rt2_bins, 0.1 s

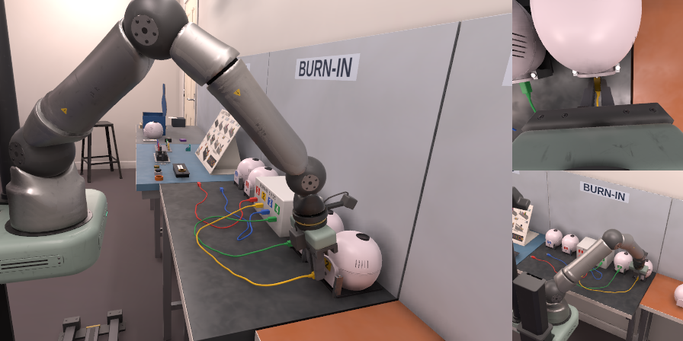R 580 -259 44, 25 0 -97, -1 -100 0, 11. Base. Camera 225 -768 425, 35 90 -27, 94 -34 7

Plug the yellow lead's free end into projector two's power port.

0 132 128 128 128 128 128 255 128 128 128
